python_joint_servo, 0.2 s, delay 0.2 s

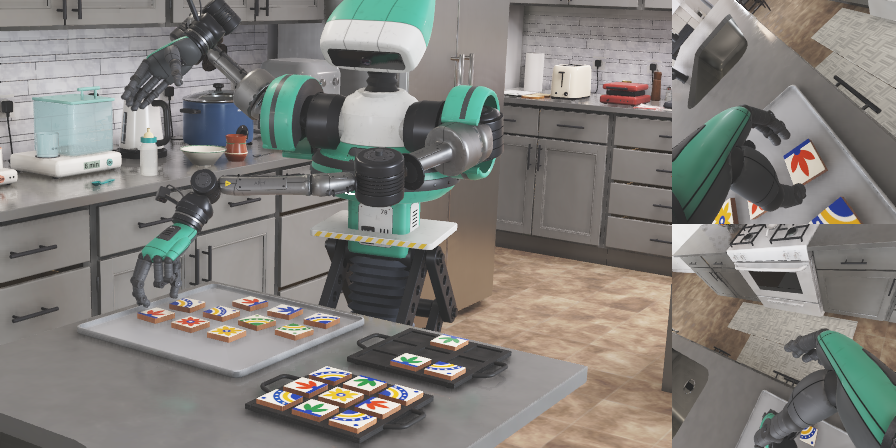R joints 21 122 20 129 -88 83 -24, 415 -319 419, 77 23 -59, 4 -95 -31, 96, tips 15 -12 123, 21 106 124, 4 106 125, -13 107 122, -28 104 102. L joints 79 -18 -87 50 44 -65 59, 531 -236 51, 1 0 -100, -96 29 -1, 58, tips 15 -10 124, 24 -83 125, 6 -83 125, -10 -41 66, -21 -39 59. Torso joints 324. Base. Camera 2230 836 632, -90 -38 -21, -39 92 3
right.servo_j([0.369, 2.130, 0.342, 2.252, -1.532, 1.447, -0.420])
right.gripper.move(0.096)
right.move_thumb(0.015, -0.012, 0.123)
right.move_index(0.021, 0.106, 0.124)
right.move_middle(0.004, 0.106, 0.125)
right.move_ring(-0.013, 0.107, 0.122)
right.move_little(-0.028, 0.104, 0.102)
left.servo_j([1.381, -0.313, -1.521, 0.880, 0.761, -1.140, 1.034])
left.gripper.move(0.058)
left.move_thumb(0.015, -0.010, 0.124)
left.move_index(0.024, -0.083, 0.125)
left.move_middle(0.006, -0.083, 0.125)
left.move_ring(-0.010, -0.041, 0.066)
left.move_little(-0.021, -0.039, 0.059)
torso.move(0.324)
base.move(0.000, 0.000, 0.000)

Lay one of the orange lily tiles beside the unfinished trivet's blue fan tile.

right.servo_j([0.370, 2.128, 0.341, 2.252, -1.532, 1.447, -0.421])
left.servo_j([1.374, -0.330, -1.524, 0.854, 0.754, -1.126, 1.035])
left.move_index(0.024, -0.084, 0.125)
left.move_middle(0.006, -0.084, 0.125)
left.move_little(-0.021, -0.039, 0.060)
